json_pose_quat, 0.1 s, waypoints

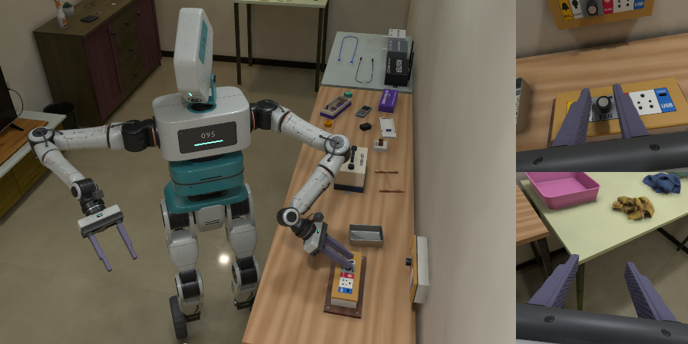R 476 -348 234, 79 29 -54, 35 -94 0, 70. L 554 370 94, 40 70 -59, 87 -50 0, 34. Base. Camera 1629 -242 1339, -78 22 -59, 28 96 -2
{"right": {"position": [0.476, -0.348, 0.234], "rotation": [0.084, -0.864, -0.156, -0.472], "gripper": 0.070}, "left": {"position": [0.554, 0.370, 0.094], "rotation": [0.226, -0.771, -0.447, -0.393], "gripper": 0.034}, "base": [0.000, 0.000, 0.000]}

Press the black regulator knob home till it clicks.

{"right": {"position": [0.476, -0.348, 0.235], "rotation": [0.083, -0.864, -0.151, -0.474]}, "left": {"position": [0.554, 0.369, 0.098], "rotation": [0.227, -0.772, -0.445, -0.393]}}
